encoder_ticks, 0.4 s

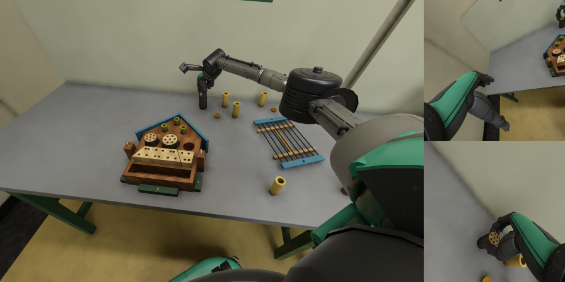R joints 82 35 -83 47 63 -50 35, 717 -332 73, 0 1 -100, 97 -24 0, 28, tips 15 26 124, 24 69 125, 6 70 125, -10 40 59, -21 40 54. L joints 108 85 -63 117 94 -91 24, 410 331 396, 0 0 -100, -99 16 0, 96, tips 15 12 123, 21 -106 124, 4 -106 125, -13 -107 122, -28 -104 102. Torso joints 272. Base. Head -28 43. Camera 114 -39 504, 58 -34 -74, -46 -88 4
2985,2443,1100,2584,2761,1482,2446,28,15,26,124,24,69,125,6,70,125,-10,40,59,-21,40,54,3279,3011,1337,3378,3123,1012,2326,96,15,12,123,21,-106,124,4,-106,125,-13,-107,122,-28,-104,102,272,0,0,2048,1731,2537

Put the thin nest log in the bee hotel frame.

2998,2452,1106,2601,2761,1463,2446,13,16,41,120,23,61,123,6,62,122,-10,42,57,-21,41,52,3279,3012,1337,3378,3123,1012,2326,96,15,12,123,21,-106,124,4,-106,125,-13,-107,122,-28,-104,102,272,0,0,2048,1732,2537
